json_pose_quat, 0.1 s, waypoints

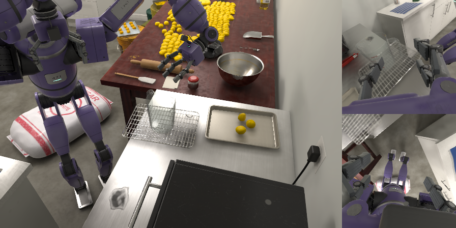R 337 29 335, 0 0 -100, 0 -100 0, 128. L 366 432 178, 16 -89 -43, -99 -16 -4, 80. Camera 1201 -24 805, -65 36 -67, 49 87 -1
{"right": {"position": [0.337, 0.029, 0.335], "rotation": [0.000, -1.000, -0.001, 0.000], "gripper": 0.128}, "left": {"position": [0.366, 0.432, 0.178], "rotation": [0.333, 0.638, -0.555, 0.417], "gripper": 0.080}}

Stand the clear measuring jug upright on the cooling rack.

{"done": true}
